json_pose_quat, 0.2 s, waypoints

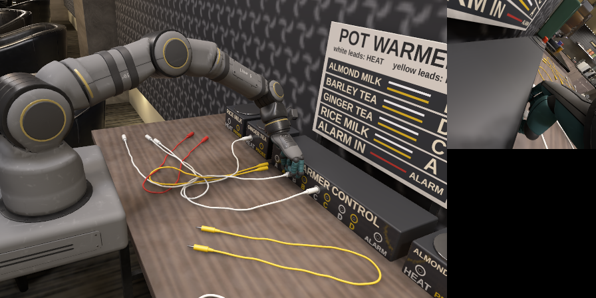R 609 19 844, 8 -1 -100, -4 -100 0, 1, tips 13 30 90, 16 48 92, 5 38 53. Base. Camera 93 -596 1301, 41 80 -45, 90 -44 5
{"arm": {"position": [0.609, 0.019, 0.844], "rotation": [0.003, 0.999, -0.018, 0.041], "gripper": 0.001, "thumb": [0.013, 0.030, 0.090], "index": [0.016, 0.048, 0.092], "middle": [0.005, 0.038, 0.053]}, "base": [0.000, 0.000, 0.000]}

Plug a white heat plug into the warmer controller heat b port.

{"arm": {"position": [0.610, 0.021, 0.845], "rotation": [0.003, 0.999, -0.015, 0.042], "thumb": [0.017, 0.044, 0.081], "index": [0.019, 0.032, 0.082]}}
